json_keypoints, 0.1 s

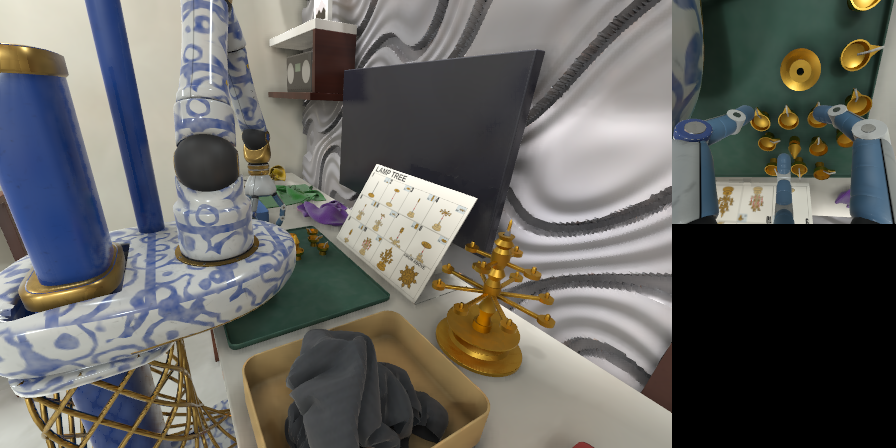R 217 245 896, 0 -9 -100, 62 78 -8, 75, tips 0 -46 146, 39 23 146, -40 23 146. Base. Camera -2 -592 1255, 45 80 -39, 88 -48 4
{"arm": {"points": [218.0, 256.3, 1015.9, 188.0, 207.9, 900.1, 247.0, 282.3, 892.9], "thumb": [0.0, -45.9, 146.1], "index": [39.4, 22.6, 146.1], "middle": [-39.5, 22.7, 146.4]}, "base": [0.0, 0.0, 0.000]}

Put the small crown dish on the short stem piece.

{"arm": {"points": [208.3, 260.8, 1003.6, 176.1, 216.7, 886.6, 246.2, 280.9, 881.9], "thumb": [0.0, -46.0, 146.1], "index": [39.6, 22.7, 146.1], "middle": [-39.8, 22.8, 146.4]}}
